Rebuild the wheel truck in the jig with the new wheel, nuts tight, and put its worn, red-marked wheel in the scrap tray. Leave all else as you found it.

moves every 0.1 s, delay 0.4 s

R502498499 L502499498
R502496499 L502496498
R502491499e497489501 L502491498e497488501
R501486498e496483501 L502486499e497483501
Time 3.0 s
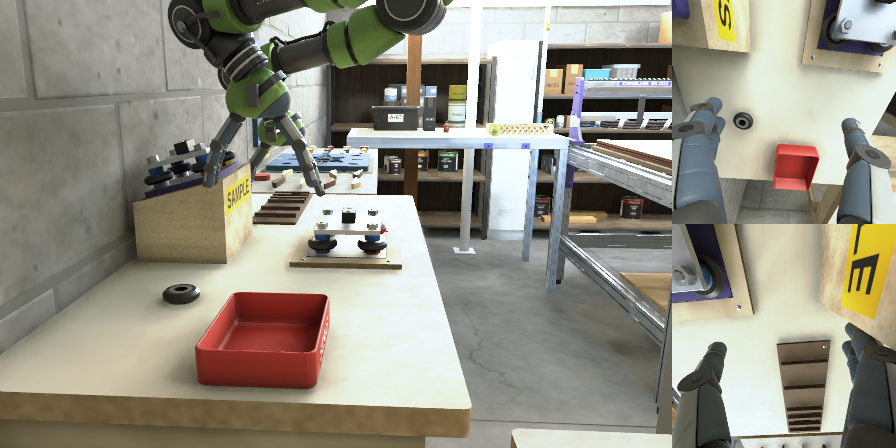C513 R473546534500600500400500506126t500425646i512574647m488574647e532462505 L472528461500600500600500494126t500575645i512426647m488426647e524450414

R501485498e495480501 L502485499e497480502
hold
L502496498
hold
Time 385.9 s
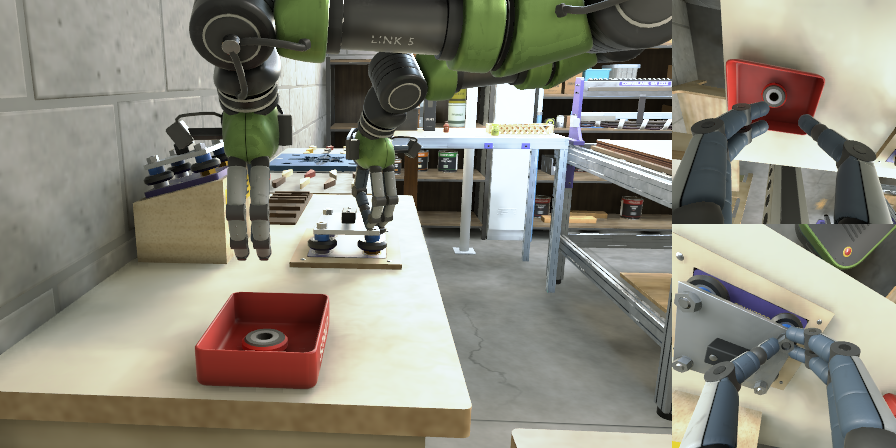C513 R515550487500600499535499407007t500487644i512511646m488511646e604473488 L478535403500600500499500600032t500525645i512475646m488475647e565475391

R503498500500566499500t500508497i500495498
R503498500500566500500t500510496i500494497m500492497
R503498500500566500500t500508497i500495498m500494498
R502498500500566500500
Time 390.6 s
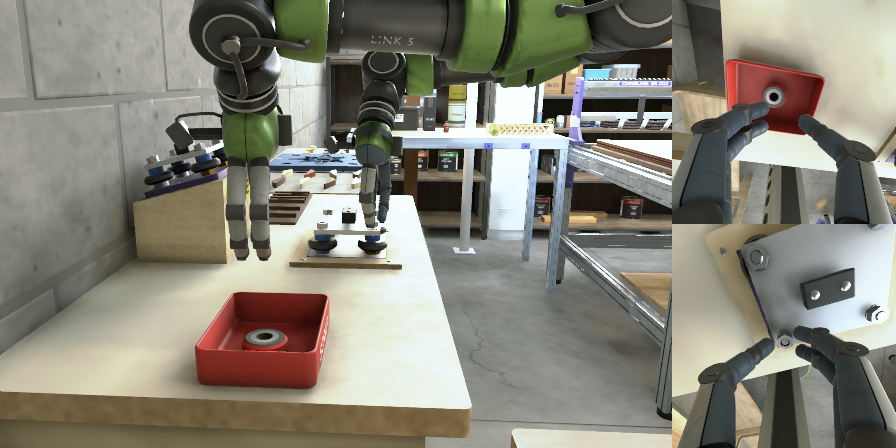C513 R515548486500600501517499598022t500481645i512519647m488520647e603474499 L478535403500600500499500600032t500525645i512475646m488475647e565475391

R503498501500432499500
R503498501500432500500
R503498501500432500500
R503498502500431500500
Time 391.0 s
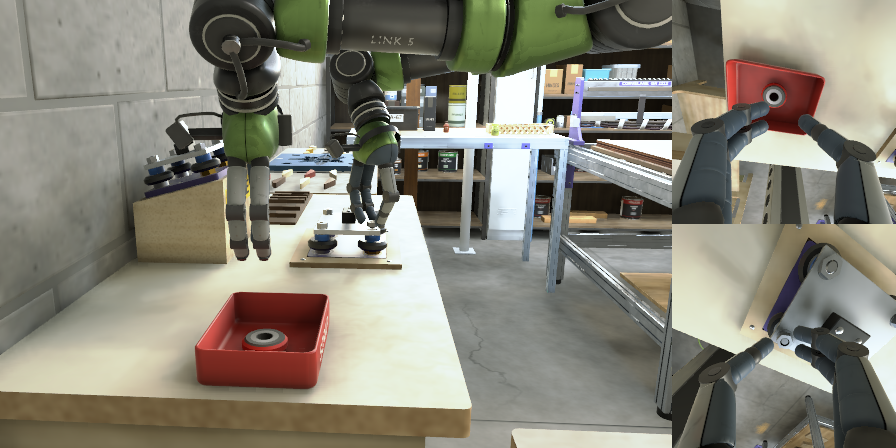C513 R515548486499600500441499581022t500480646i512519647m488519647e588464498 L478535403500600500499500600032t500525645i512475646m488475647e565475391

R502498502501431500500
R502499502501432500500
R502499501501432500500
R501498502501432500500
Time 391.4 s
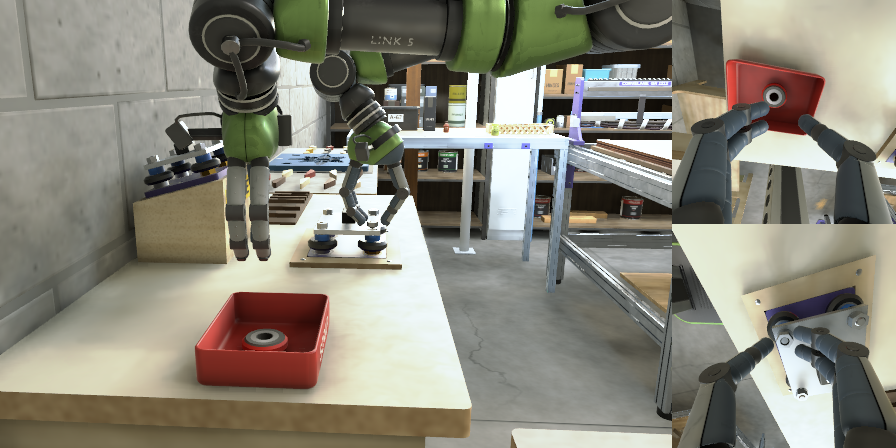C513 R515548486499600500401499514022t500480646i512519647m488519647e577455493 L478535403500600500499500600032t500525645i512475646m488475647e565475391

R501499501501432500500
R501499502501432500500
R501499501501432500500
R501499501501431501500
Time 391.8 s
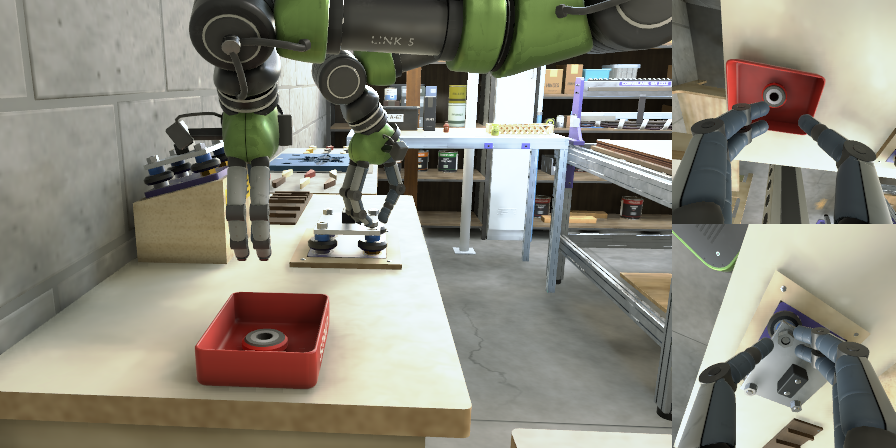C513 R515548487499600499421499439022t500480646i512519647m488519647e581459488 L478535403500600500499500600032t500525645i512475646m488475647e565475391

R501499501501431501500
R501499501501432501500
R500499501501448501500
R500499501500470501500
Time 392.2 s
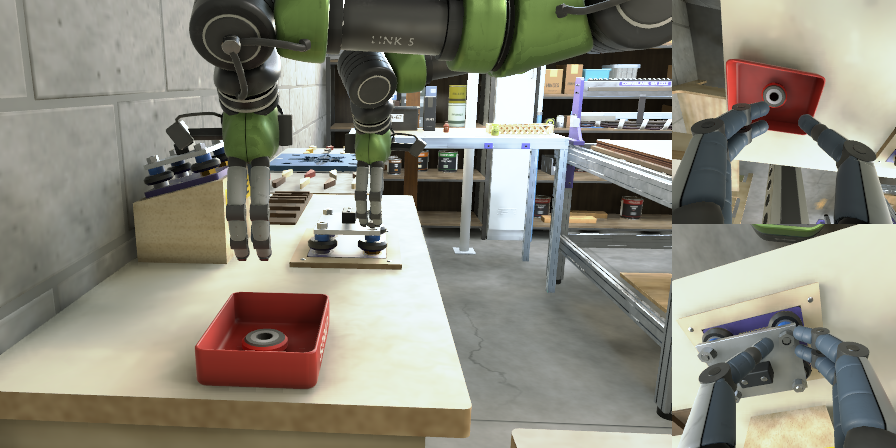C513 R515548487500600499489499401022t500480646i512519647m488519647e595469486 L478535403500600500499500600032t500525645i512475646m488475647e565475391

hold
hold
hold
R502499500500500500500
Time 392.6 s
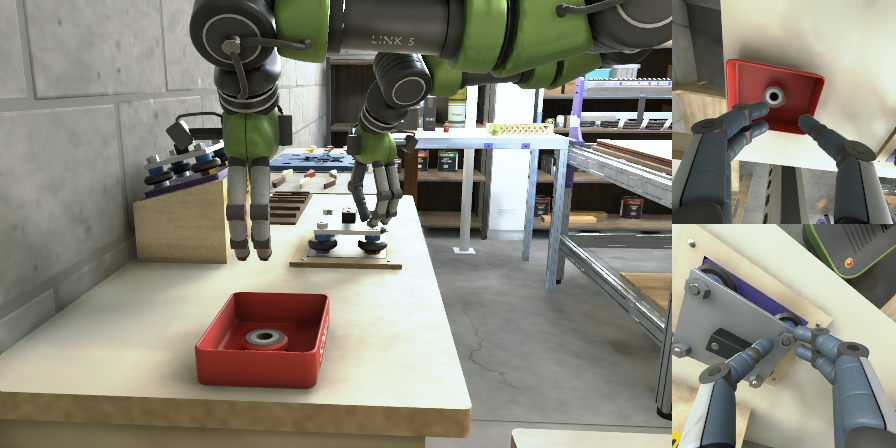C513 R515548487500600500561500421022t500480646i512519647m488519647e609476489 L478535403500600500499500600032t500525645i512475646m488475647e565475391

hold
hold
R502503500500498500500t500506500i500495500m500495500
R501505500500497500500
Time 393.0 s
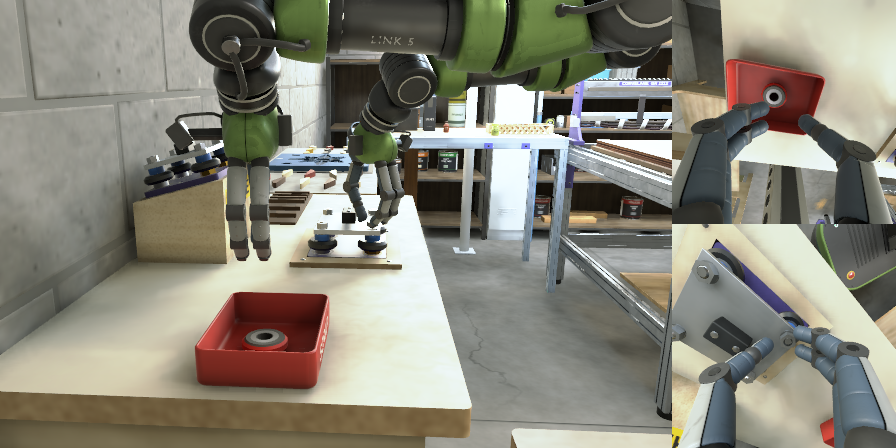C513 R514548487500600500569500427022t500480646i512519647m488519647e610477490 L478535403500600500499500600032t500525645i512475646m488475647e565475391

R501505500500497500500t500506500i500495500m500495500
R501502500t500505500i500495500m500498500
R502500500500501500500t500504498i500498499m500497499
R502500501500506500500t500510496i500493497m500492497
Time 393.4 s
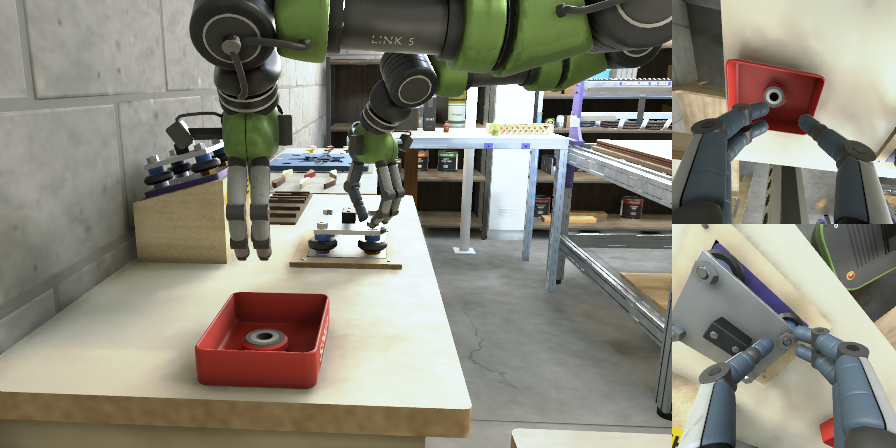C513 R514548487500600500569500428020t500481646i512518647m488518647e611477490 L478535403500600500499500600032t500525645i512475646m488475647e565475391

R502500501500525500500t500511494i500491496m500490496
R502500501500545500500t500511495i500492497
R503499501500561500500
R503499501500567500500t500511496
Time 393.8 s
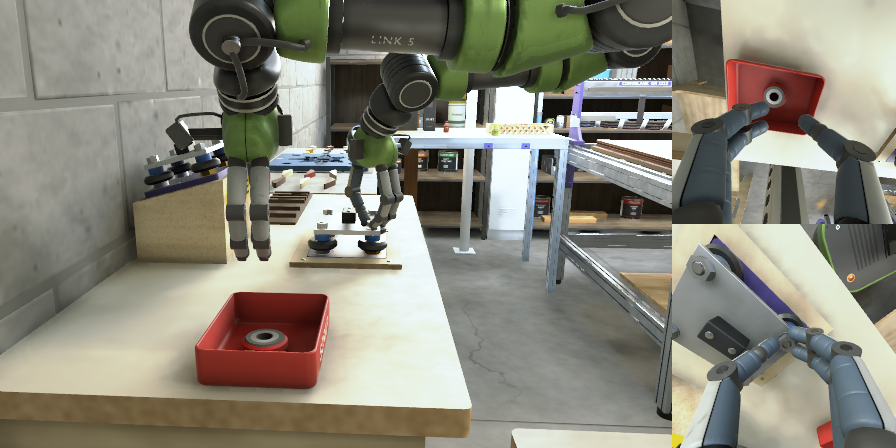C513 R514549487500600500571500429010t500487646i512513647m488515647e611477490 L478535403500600500499500600032t500525645i512475646m488475647e565475391

R503499501501569500500t500512495i500492497m500491497
R503498500501569500500t500514494i500491497m500490497
R503498500501569499500i500490496m500490496
R503498500500569499500
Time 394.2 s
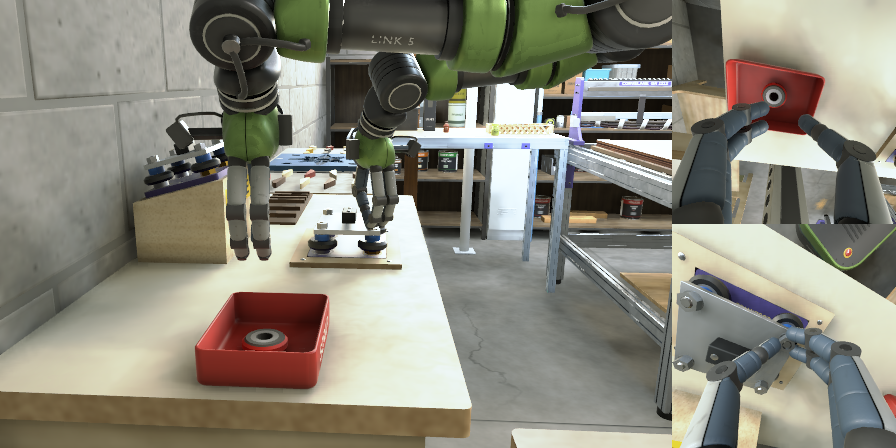C513 R515549487500600499536499407007t500488645i512511646m488513646e604474488 L478535403500600500499500600032t500525645i512475646m488475647e565475391

R502498500499569499500m500490496
R502498500499569500500
R502498500500570500500
R502498500500570500500
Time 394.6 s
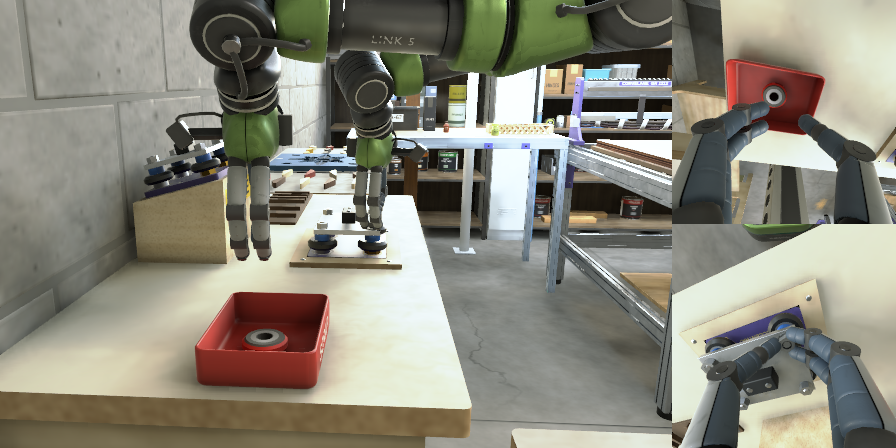C513 R515550487499600500458500409006t500488645i512511646m488512646e589464486 L478535403500600500499500600032t500525645i512475646m488475647e565475391

R502498500499570500500
R501498500499569500500
R501498500498569500500
R501498500499570500500
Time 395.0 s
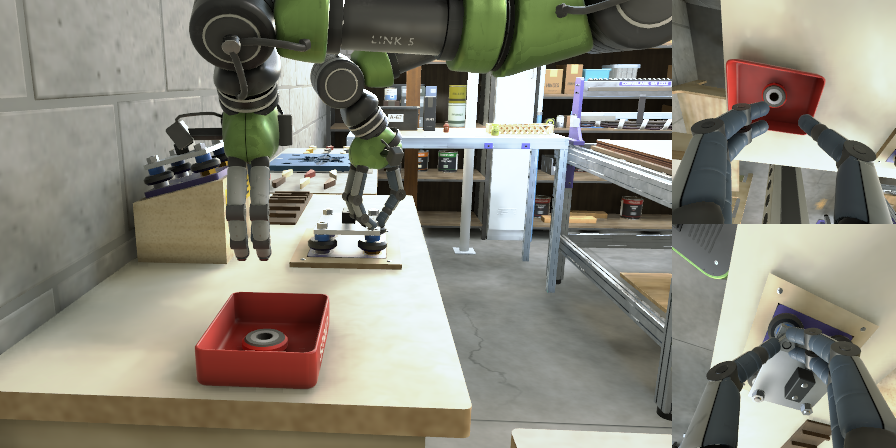C513 R516550486499600500406499467006t500488645i512511645m488512646e576454489 L478535403500600500499500600032t500525645i512475646m488475647e565475391

R501498500499570501500
R500498500499570501500
R500498500499570501500
R500498501499570501500
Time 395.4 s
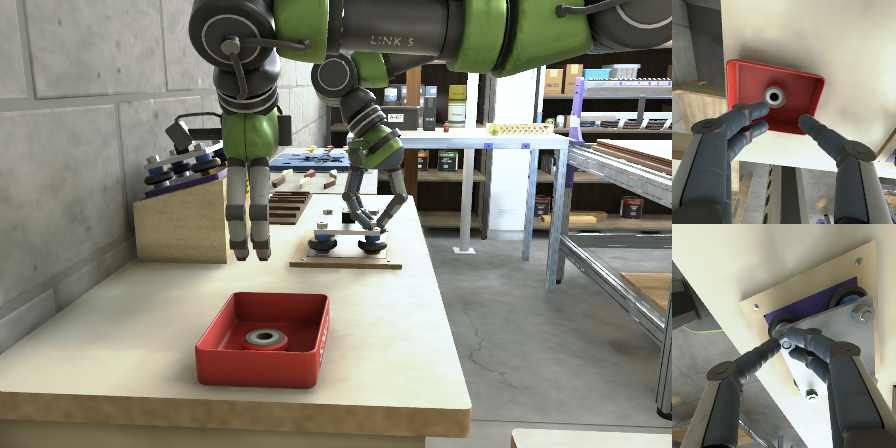C513 R515550486500600501411499545006t500488645i512511646m488512646e579457495 L478535403500600500499500600032t500525645i512475646m488475647e565475391

R500498501499570501500
R500498501499569502500
R500498501499570502500
R501498501499569502500
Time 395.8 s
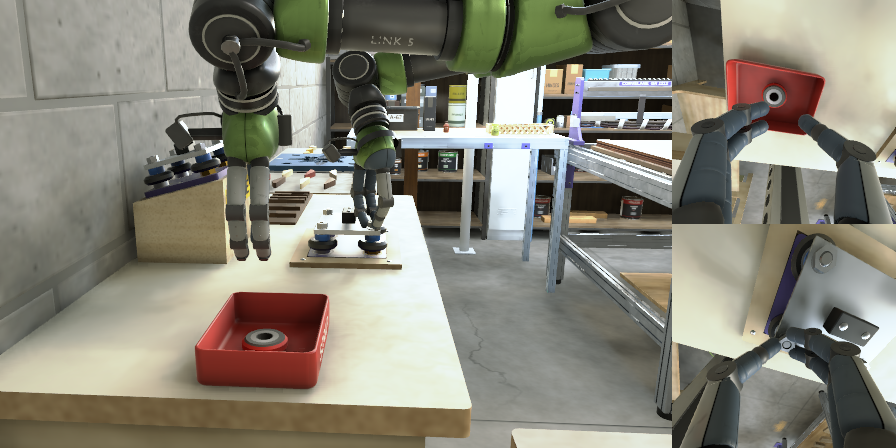C513 R515550485501600501471499596006t500488645i512511646m488512646e593468498 L478535403500600500499500600032t500525645i512475646m488475647e565475391

R501498501500567502500
R501498501500563502500
R500498500500547502500
R501498500500527503500
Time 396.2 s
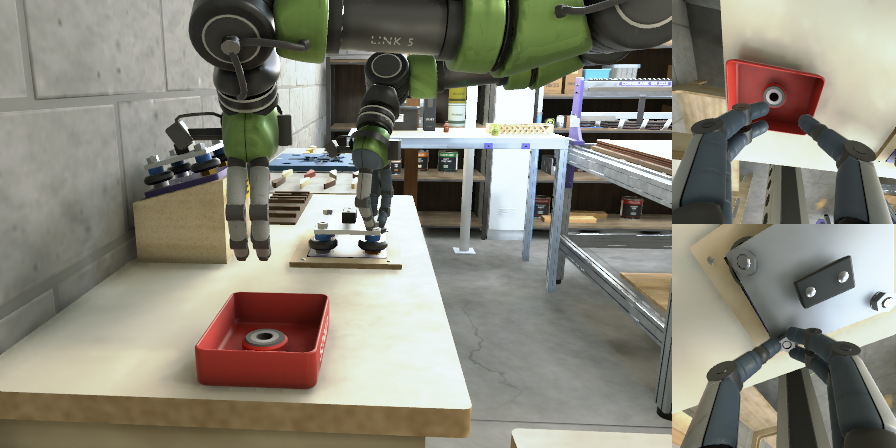C513 R515550486501600501549498587006t500488645i512511646m488512646e608476498 L478535403500600500499500600032t500525645i512475646m488475647e565475391

R501497500500511502500
hold
R501498500
hold
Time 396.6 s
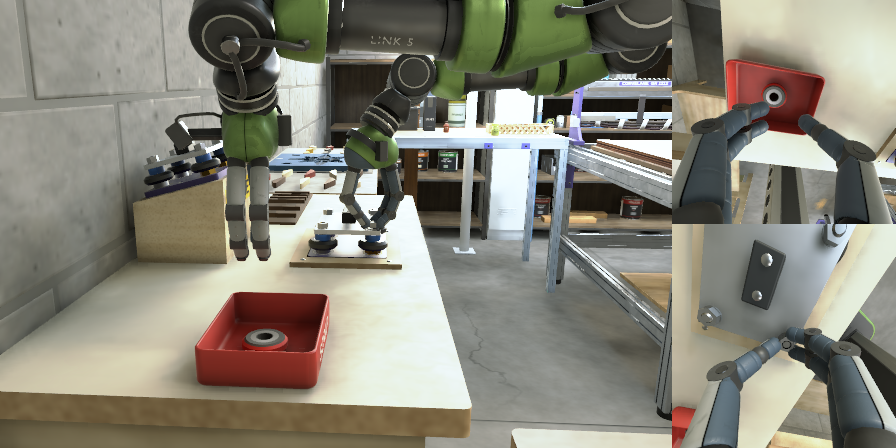C513 R514550486501600500595499532006t500488645i512511646m488512646e616479495 L478535403500600500499500600032t500525645i512475646m488475647e565475391

hold
Rt500510496i500494498m500494498
R501498500500499500500t500502499i500499499m500498499
R502497500500498500500t500499500i500501500m500501500
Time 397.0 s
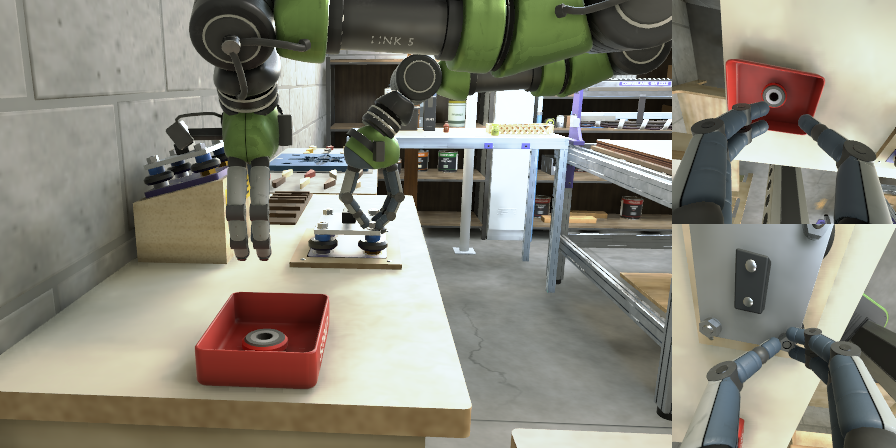C513 R514550486500600500597500523006t500488645i512511646m488512646e617479495 L478535403500600500499500600032t500525645i512475646m488475647e565475391

R502496500500493500500t500498500i500502500m500502500
R502495500500478500500t500497500i500503500m500503500
R502494500500460500500t500495500i500504500m500505500
R502495500500445500500t500494500i500505500m500505500
R501497499500437500500t500496500m500503500
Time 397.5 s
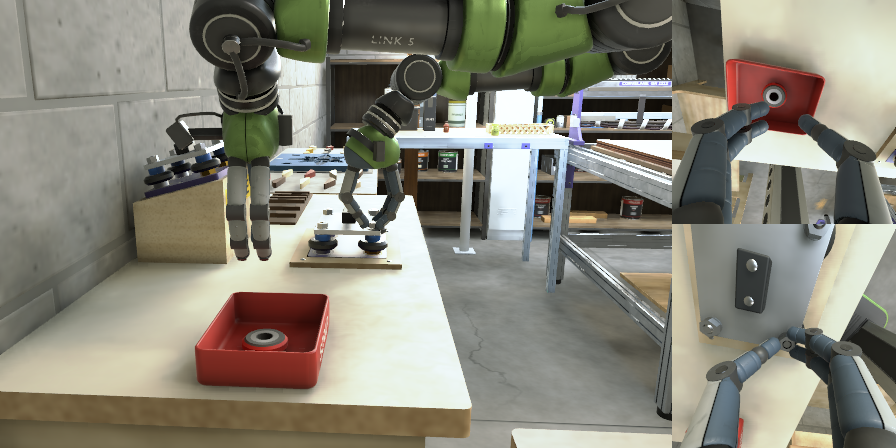C513 R514549486500600500597500524008t500487645i512512646m488513646e617479495 L478535403500600500499500600032t500525645i512475646m488475647e565475391

R501498500499433501500
R501499500499432501500m500501500
R502499500499432500500
R502498500499432500500
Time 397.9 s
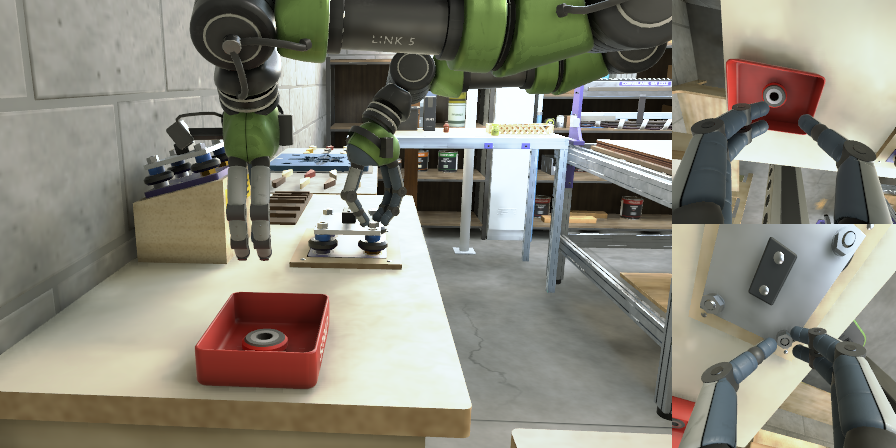C513 R515548486501600501582499558017t500482645i512516646m488517646e615478496 L479535403500600500499500600032t500525645i512475646m488475647e565475391

R502498500499432500500
R503498500500431500500
R503499501500431499500
R503498501500432499500
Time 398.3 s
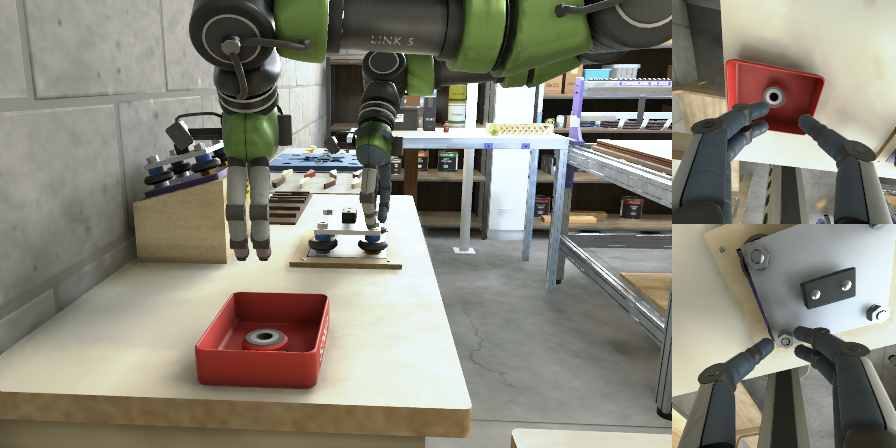C513 R515548486500600501517499599021t500480645i512519646m488519646e603474498 L478535403500600500499500600032t500525645i512475646m488475647e565475391

R503498501500432499500
R503498501500432499500
R503498501500432500500
R502498501500432500500
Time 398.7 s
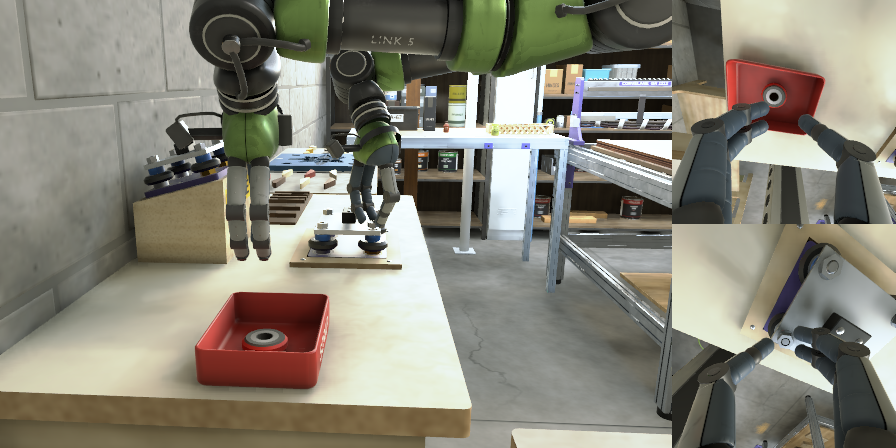C513 R515548486499600500441499581021t500480645i512519646m488519646e588465498 L478535403500600500499500600032t500525645i512475646m488475647e565475391

R502498502500432500500
R502498502501431500500
R502499502501431500500
R502499502501432500500
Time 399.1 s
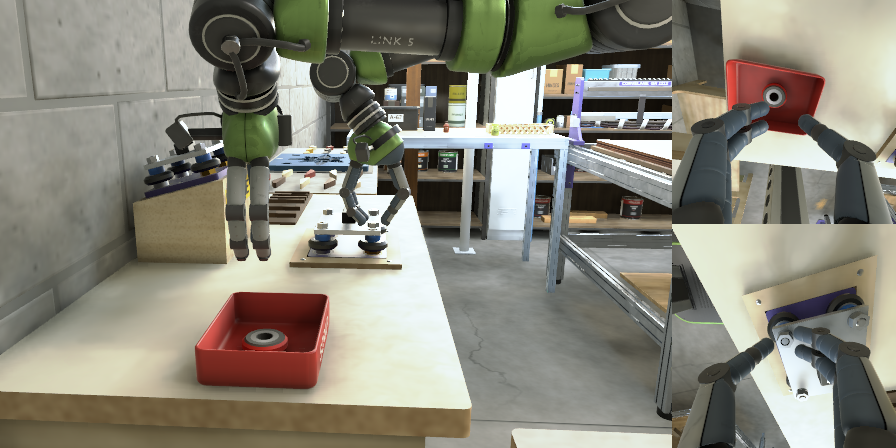C513 R515548486499600500401499514021t500480645i512519646m488519646e577455493 L478535403500600500499500600032t500525645i512475646m488475647e565475391

R501499501501432500500
R501499501501432500500
R501499501501432500500
R501499501501432501500
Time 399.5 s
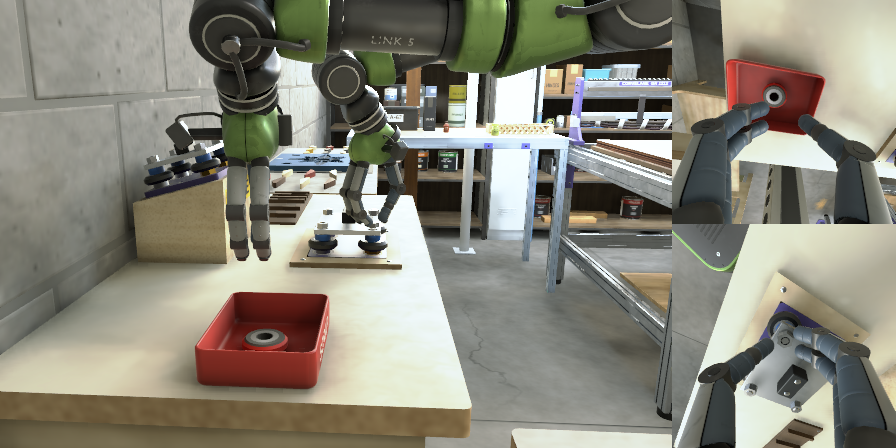C513 R515548487499600499421499439021t500480645i512519646m488519646e581459488 L478535403500600500499500600032t500525645i512475646m488475647e565475391

R501499501501432501500
R501499501501432501500
R500499501501447501500
R500499501500469501500
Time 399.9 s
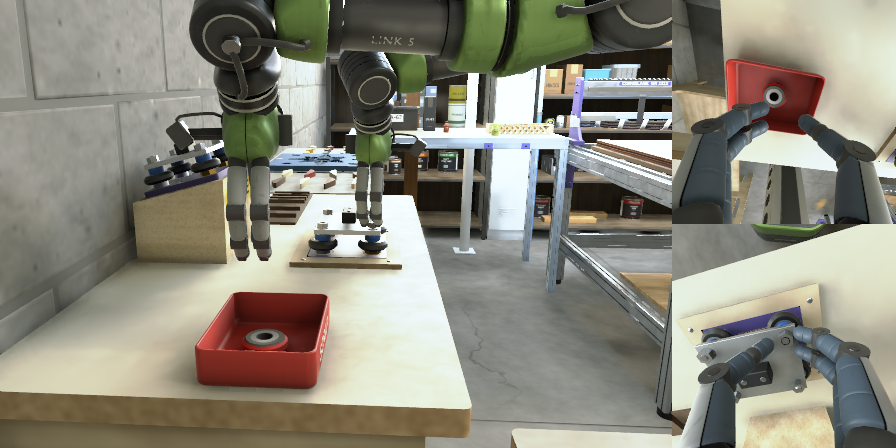C513 R515548487500600499489499401021t500480645i512519646m488519646e595468486 L478535403500600500499500600032t500525645i512475646m488475647e565475391

hold
hold
hold
hold
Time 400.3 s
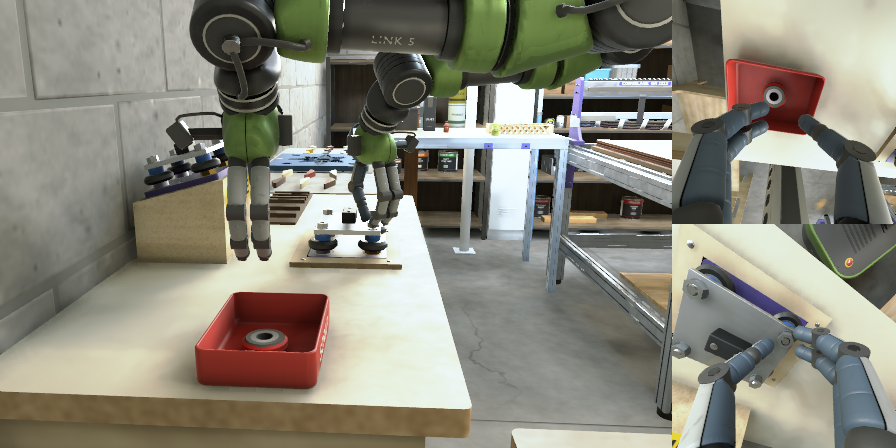C513 R515548487500600500561500421021t500480645i512519646m488519646e609476489 L478535403500600500499500600032t500525645i512475646m488475647e565475391

hold
R502499501
R503500500
hold
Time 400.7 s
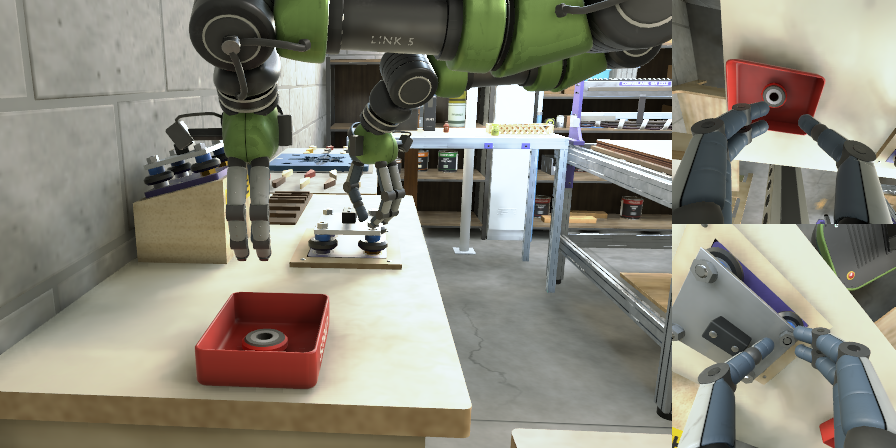C513 R514548487500600500569500427021t500480645i512519646m488519646e611477490 L478535403500600500499500600032t500525645i512475646m488475647e565475391

hold
hold
R501502500500498500500t500501500i500499500m500499500
R501504501500496500500t500504500i500496500m500496500
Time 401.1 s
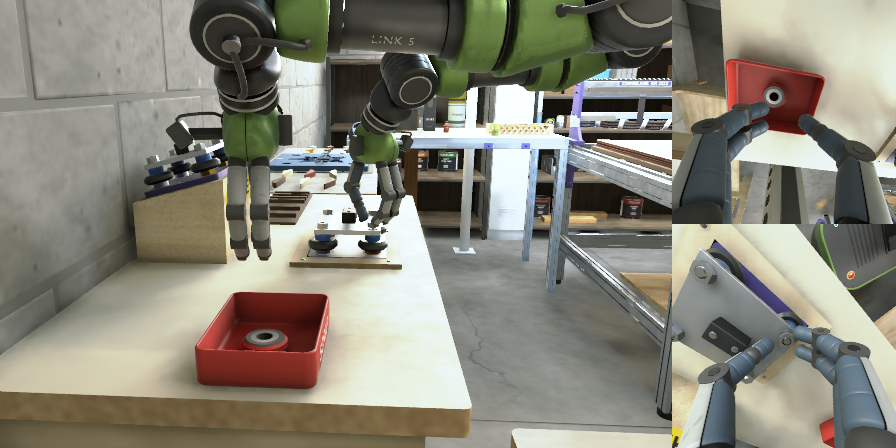C513 R515548487500600500569500427021t500480645i512519646m488519646e611477490 L478535403500600500499500600032t500525645i512475646m488475647e565475391

R501504501
Rt500504500i500496500m500496500
R501500500500501500500t500504500i500496500m500496500
R502500500500506500500t500504500i500496500m500496500
R502500500500525500500t500501500i500499500m500498500
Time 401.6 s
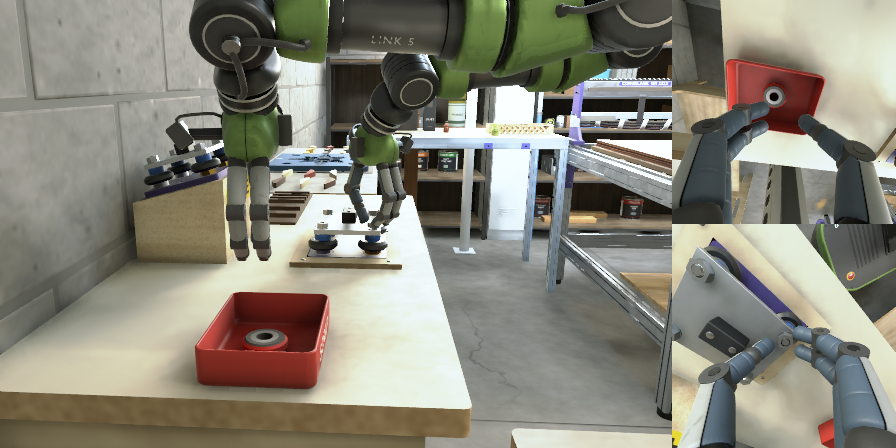C513 R515549486500600500570500429019t500481645i512518646m488518646e611477490 L478535403500600500499500600032t500525645i512475646m488475647e565475391

R503500501500546500500t500505498i500497499m500497499
R503499501500561500500t500511495i500493497m500493497
R503499501500567500500t500515493i500490496m500490496
R503499501501568500500m500490496
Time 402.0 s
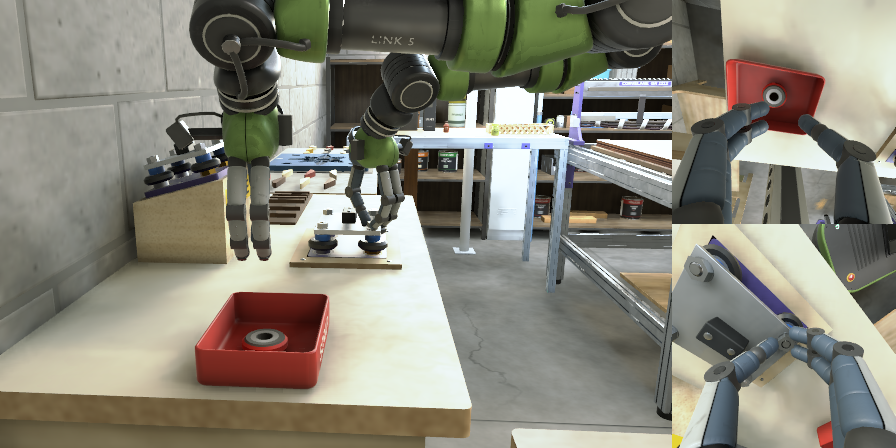C513 R515549487500600500570500428011t500486645i512514646m488514646e611477490 L478535403500600500499500600032t500525645i512475646m488475647e565475391

R503498500501569499500t500514494i500491497m500490496
R503498500500569499500
R503498500500569499500
R503498500500569499500m500490496
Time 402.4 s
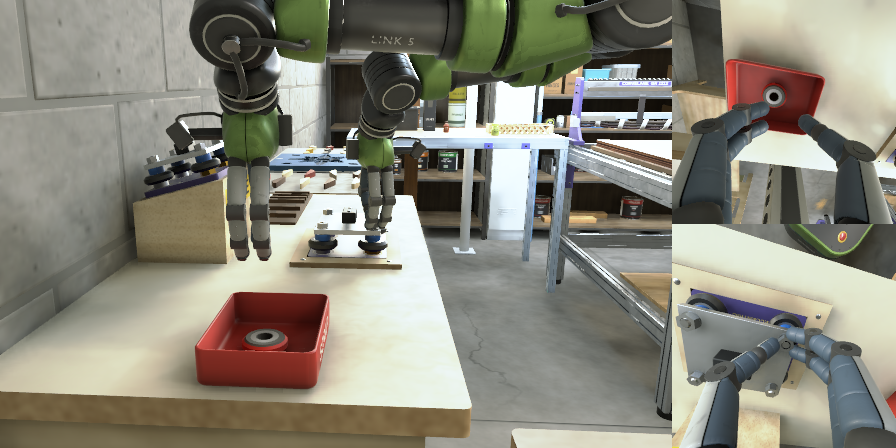C513 R515550487500600499517499401007t500487644i512511645m488512646e601472487 L478535403500600500499500600032t500525645i512475646m488475647e565475391

R503498500500569499500
R503498500500569499500
R503497500499569500500
R503497499499569500500
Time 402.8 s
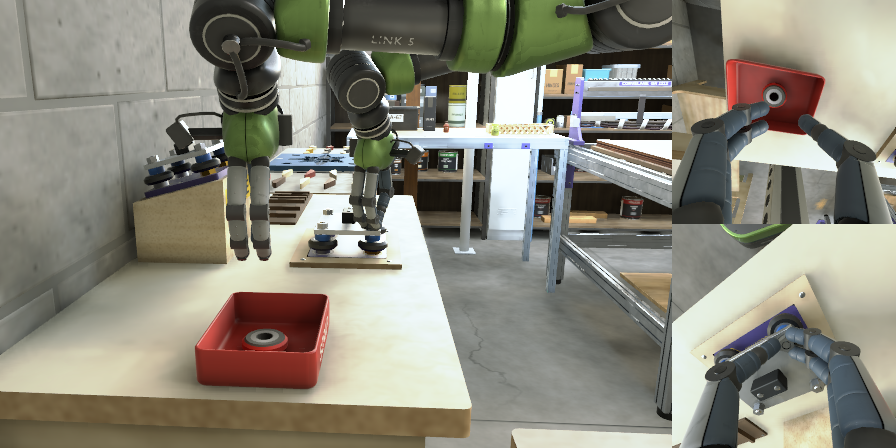C513 R516550486499600500441499419006t500488644i512510645m488512646e585462486 L478535403500600500499500600032t500525645i512475646m488475647e565475391

R502498499499569500500
R502498500499569500500
R502498500499569500500
R502498500500569500500
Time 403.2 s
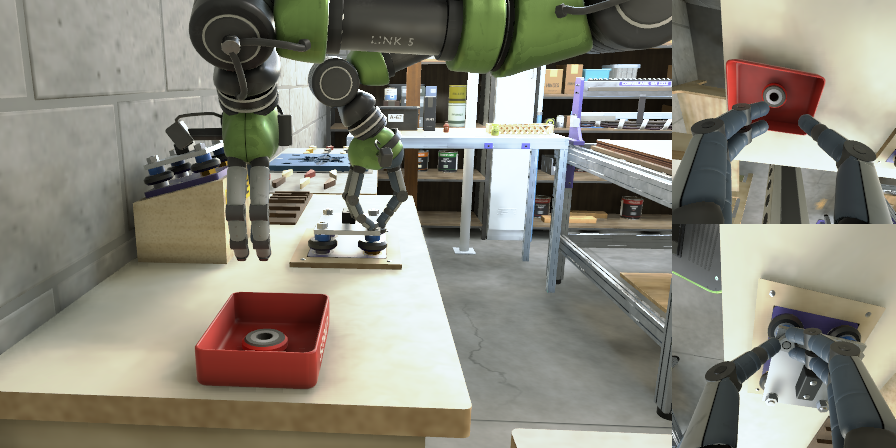C513 R516550486500600500401500487006t500488644i512511646m488512646e574452490 L478535403500600500499500600032t500525645i512475646m488475647e565475391

R501498500500570500500
R501498500499570500500
R501498500499569501500
R501498500499569501500
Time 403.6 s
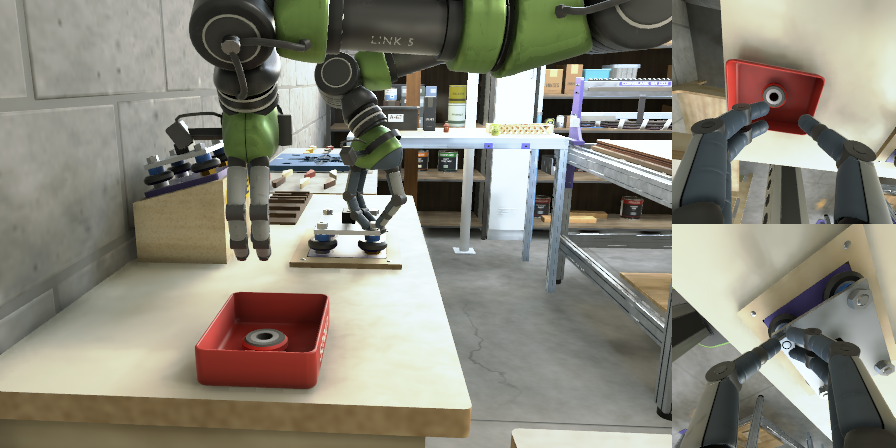C513 R515550486500600500422499562006t500488644i512511646m488512646e582460496 L478535403500600500499500600032t500525645i512475646m488475647e565475391

R501498501500569501500
R501498501500570501500
R501498501500569501500
R502498501501566501500
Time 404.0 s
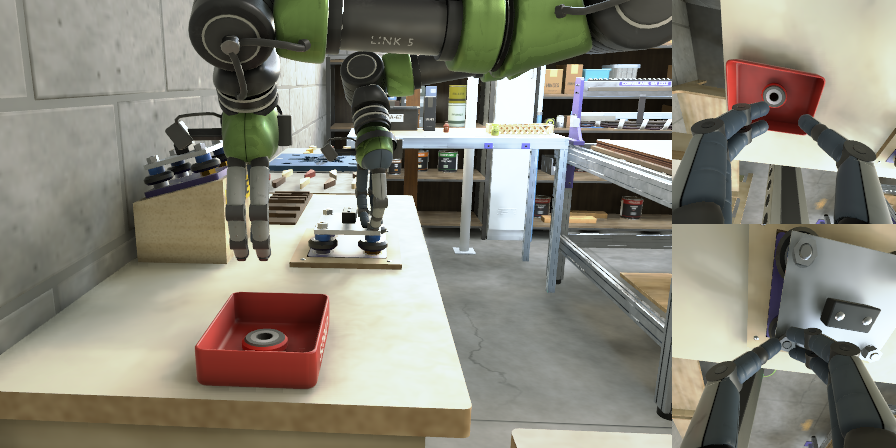C513 R515550485501600500491500600006t500488644i512511646m488512646e597470499 L478535403500600500499500600032t500525645i512475646m488475647e565475391

R502498501501563502500i500490496
R501498500501547502500
R501498500500527502500
hold
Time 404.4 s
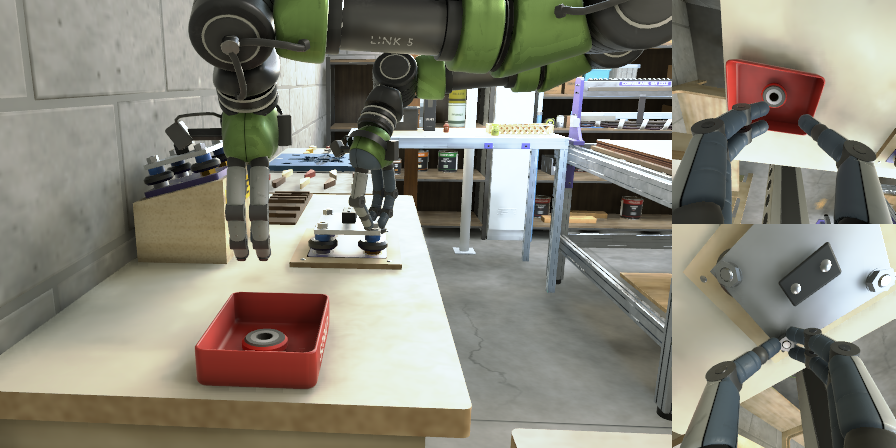C513 R515550486502600500566499575006t500488644i512511646m488511646e611477497 L478535403500600500499500600032t500525645i512475646m488475647e565475391

R502498500501503501500
hold
hold
hold
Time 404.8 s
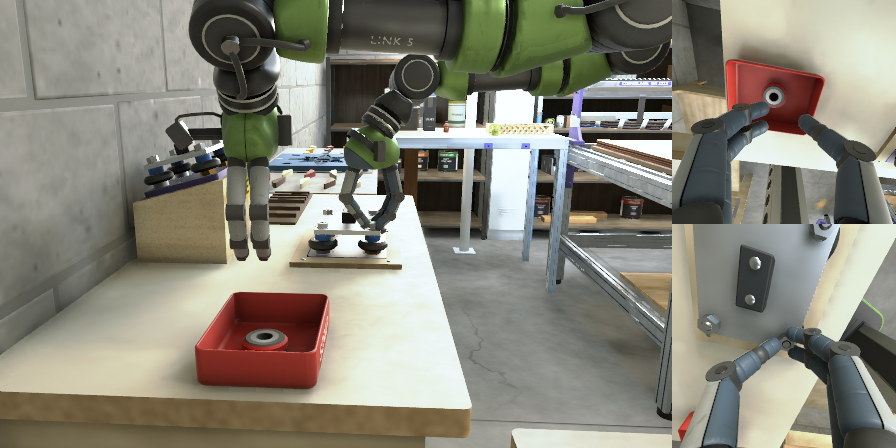C513 R514550486501600499597500526006t500488644i512511646m488511646e617479495 L478535403500600500499500600032t500525645i512475646m488475647e565475391

hold
Rt500509496i500493497m500493497
R502498500501498500500t500503499i500498499m500498499
R502497500501497500500t500499500i500501500m500501500
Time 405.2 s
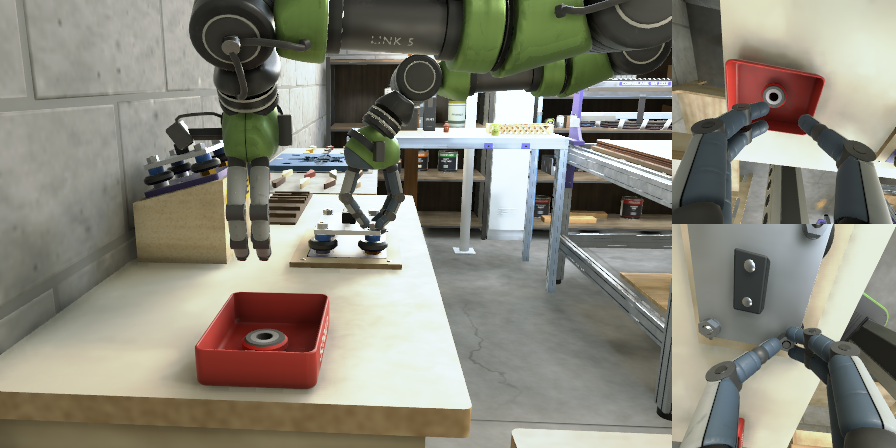C513 R514550486500600499597500523006t500488644i512511646m488511646e617479495 L478535403500600500499500600032t500525645i512475646m488475647e565475391

R502496500501493501500t500498500i500502500m500502500
R502495500501477501500t500497500i500503500m500504500
R502494500501460500500t500496500i500504500m500504500
R502495500500445500500
R501497500500437500500i500504500m500503500
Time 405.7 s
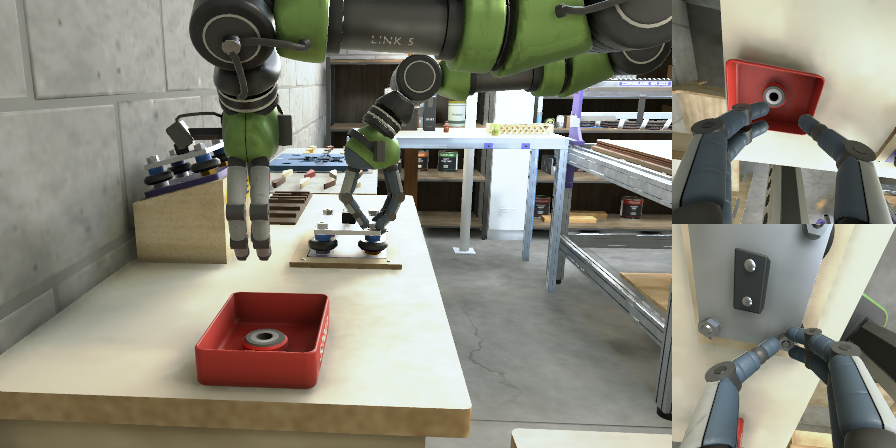C513 R514550486500600500597500524008t500487645i512512646m488512646e617479495 L478535403500600500499500600032t500525645i512475646m488475647e565475391

R501498500499433500500t500498500
R501498499499431501500m500502500
R501498499499431500500
R502498500499432500500m500501501
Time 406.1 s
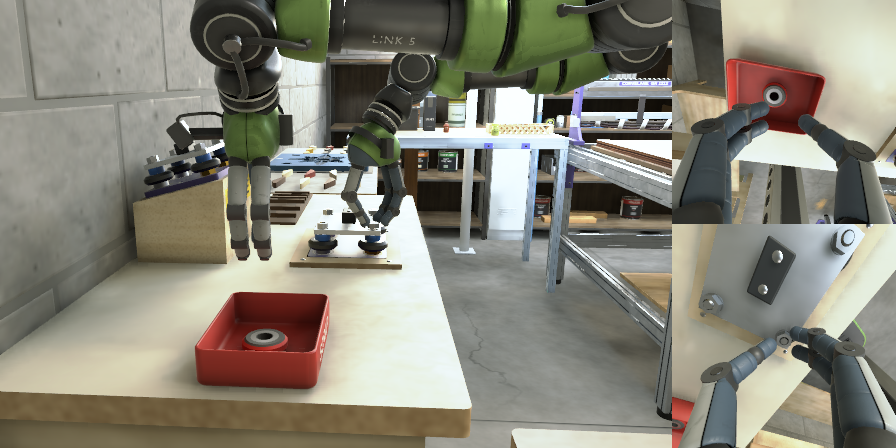C513 R515548486501600501582499557016t500483645i512515646m488516646e615478496 L479535403500600500499500600032t500525645i512475646m488475647e565475391

R502498500499432500500t500499501m500501501
R503499501499432499500i500501500
R503499501500431499500
R503498501500432499500
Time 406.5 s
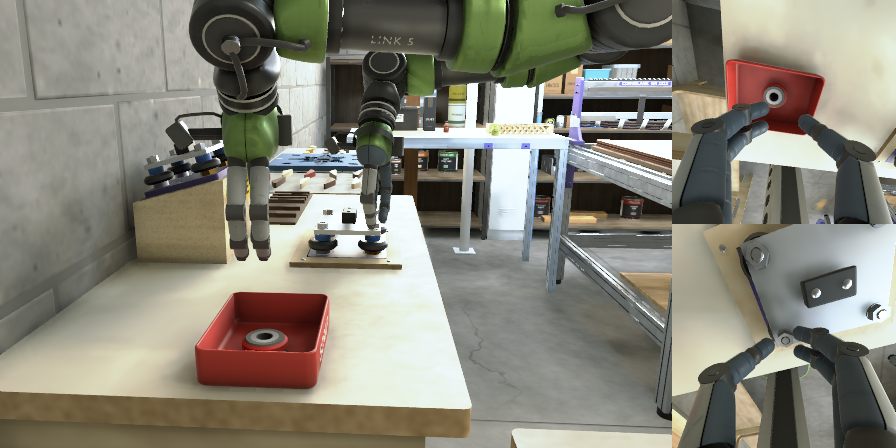C513 R515548485500600501517499599020t500481645i512518646m488518646e603474498 L478535403500600500499500600032t500525645i512475646m488475647e565475391

R503498501500432499500
R503498501500432499500
R503498501500431499500
R503498501500431500500
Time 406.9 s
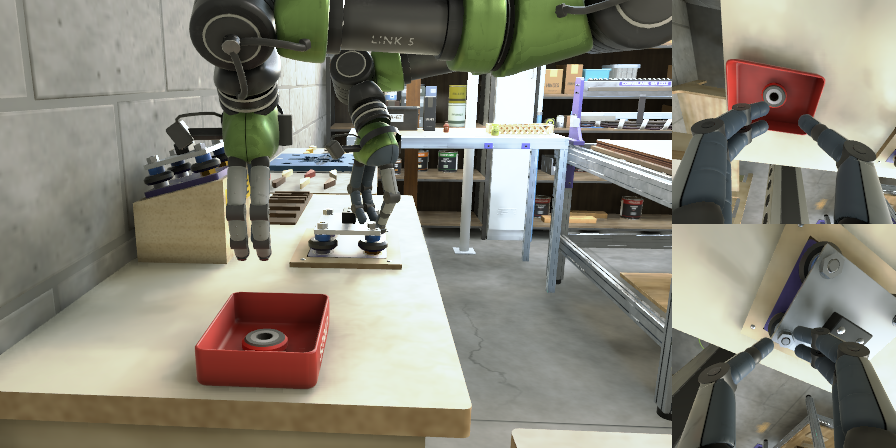C513 R515548486499600500441499581022t500480646i512519646m488519647e588464498 L478535403500600500499500600032t500525645i512475646m488475647e565475391

R502498502500432500500
R502498502500432500500
R502498502501432500500
R502499502501432500500
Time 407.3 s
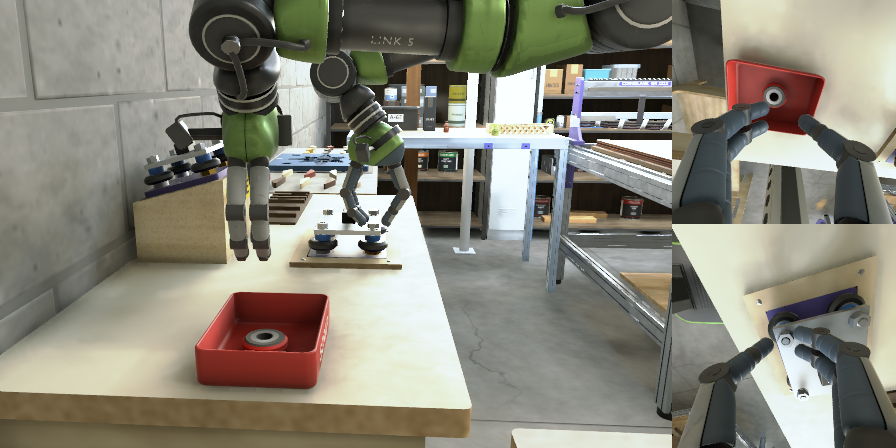C513 R516548486500600500401500514022t500480646i512519646m488519647e577455493 L478535403500600500499500600032t500525645i512475646m488475647e565475391

R501499501501432500500
R501499501501432500500
R501499501501431500500
R501499501501431500500
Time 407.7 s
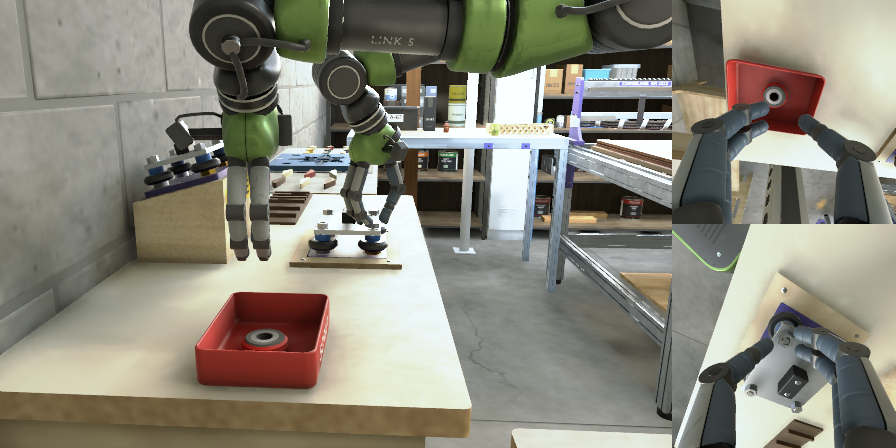C513 R515548486500600499421499439022t500480646i512519646m488519647e581459487 L478535403500600500499500600032t500525645i512475646m488475647e565475391

R501499501500432501500
R500499501500433501500
R501499501500448501500
R501499501501469501500
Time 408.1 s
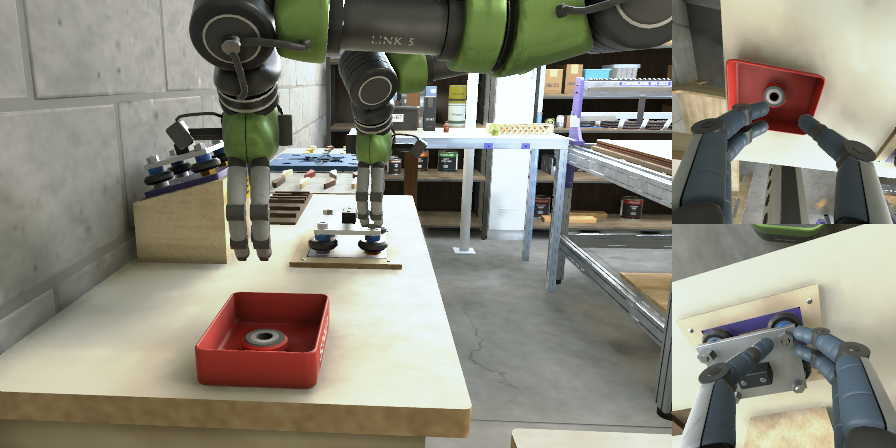C513 R515548486500600499489499401022t500480646i512519646m488519647e595469486 L478535403500600500499500600032t500525645i512475646m488475647e565475391

hold
hold
hold
hold
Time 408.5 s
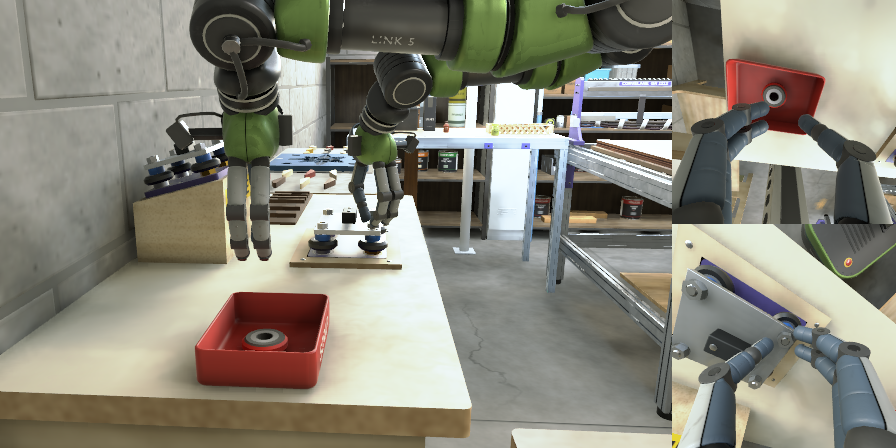C513 R515548486501600500561499421022t500480646i512519646m488519647e609476489 L478535403500600500499500600032t500525645i512475646m488475647e565475391

R501502501500497500500t500506500i500496501m500494500
R501504501499493500500
R501505501t500506500i500495500m500494500
Rt500505500i500494500m500495500
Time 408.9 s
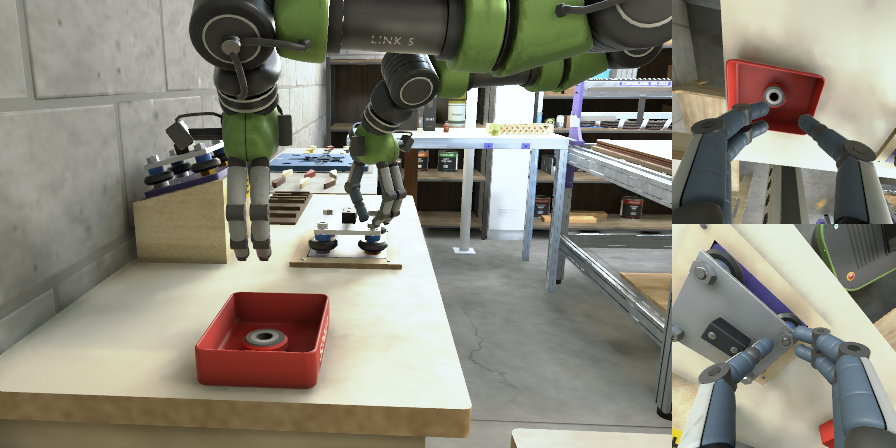C513 R515548487500600500569500428022t500480646i512519646m488519647e611477490 L478535403500600500499500600032t500525645i512475646m488475647e565475391

R501501500t500507497i500494498m500494498
Rt500514493i500490495m500489495
R501500500500502500500i500490495m500489495
R501499501500506500500i500491497
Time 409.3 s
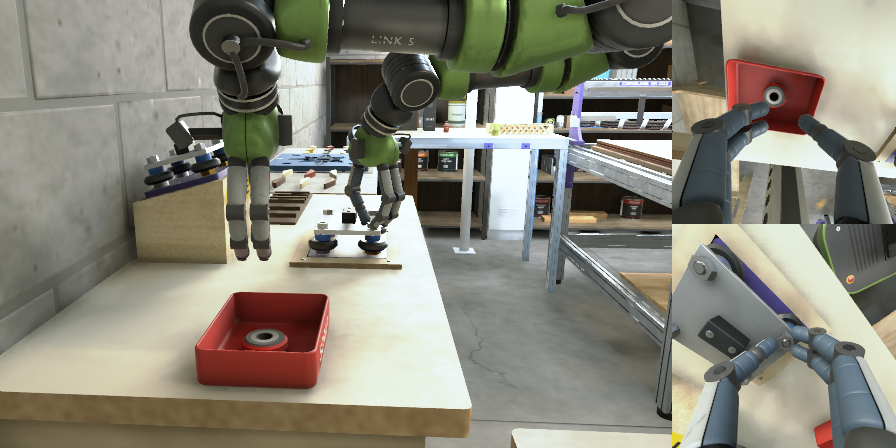C513 R515549487500600500573500431013t500485646i512516647m488514647e611477490 L478535403500600500499500600032t500525645i512475646m488475647e565475391

R502499501500525500500t500514494i500490497m500488496
R503499501500545500500t500516493i500488496m500487495
R503499501500560500500m500486494
R503499501501566500500t500517492i500488495m500485494
